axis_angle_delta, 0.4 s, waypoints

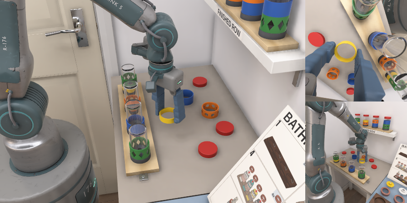R 395 114 93, -3 1 -100, -87 50 3, 55. Camera 509 -570 639, -16 79 -59, 99 16 -5

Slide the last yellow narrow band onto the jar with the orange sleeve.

position: -11.0 9.8 5.7; rotation: 0.79 0.61 -0.02 0.5; gripper: 4.9
